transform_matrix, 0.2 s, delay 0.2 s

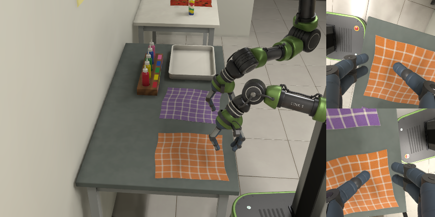R 360 -98 146, 0 0 -100, -97 22 0, 35, tips 0 -26 146, 12 26 146, -12 26 147. L 380 131 144, 0 0 -100, 100 5 0, 40, tips 0 29 146, 12 -28 147, -12 -28 147. Base. Camera 654 1148 1022, -4 -82 -57, -100 5 0
right matrix: -0.224 -0.975 0.004 0.360 -0.975 0.224 -0.005 -0.098 0.004 -0.005 -1.000 0.146; gripper: 0.035; thumb: 0.000 -0.026 0.146; index: 0.012 0.026 0.146; middle: -0.012 0.026 0.147
left matrix: -0.050 0.999 0.001 0.380 0.999 0.050 0.003 0.131 0.003 0.001 -1.000 0.144; gripper: 0.040; thumb: 0.000 0.029 0.146; index: 0.012 -0.028 0.147; middle: -0.012 -0.028 0.147
base: 0.000 0.000 0.000

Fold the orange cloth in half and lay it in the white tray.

right matrix: -0.232 -0.973 0.004 0.353 -0.973 0.232 0.004 -0.089 -0.005 -0.003 -1.000 0.055; thumb: 0.000 -0.026 0.145
left matrix: -0.050 0.999 0.002 0.375 0.999 0.050 0.005 0.135 0.005 0.002 -1.000 0.054; gripper: 0.027; thumb: 0.000 0.020 0.143; index: 0.012 -0.020 0.145; middle: -0.012 -0.020 0.145
